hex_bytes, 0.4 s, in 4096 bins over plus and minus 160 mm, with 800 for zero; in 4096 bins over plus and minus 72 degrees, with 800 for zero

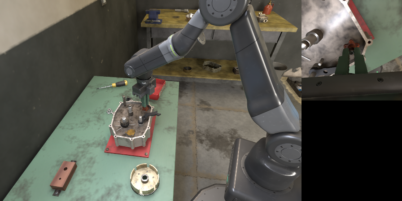R -34 554 650, 0 100 0, 62 0 79, 9. Camera 676, -1 64 77, 100 1 0

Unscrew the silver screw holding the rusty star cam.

7F98007FC800800800C83
